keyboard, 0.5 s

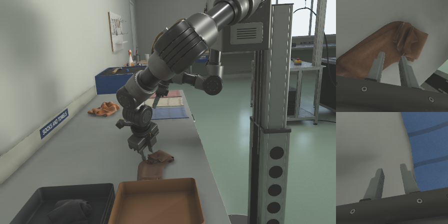R -99 396 1560, -42 91 -1, -4 -1 100, 32. L -97 422 952, 6 88 48, 61 -41 68, 29. Base. Camera 1321, -1 27 96, 100 5 0

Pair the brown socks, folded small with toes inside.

L> a3 r2 s37 k8 q15 j5
